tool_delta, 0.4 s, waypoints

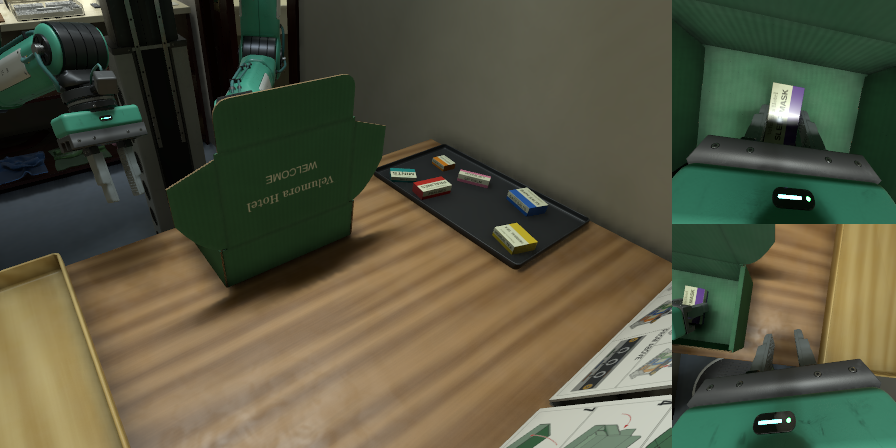R -311 368 553, 27 88 -38, -58 -17 -79, 30. L -109 498 643, 23 91 -34, -82 0 -57, 44. Base. Camera 1279, 2 61 80, 100 -4 0

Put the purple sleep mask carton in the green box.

R500500500500500500500 L500500499500500500515 B500500500
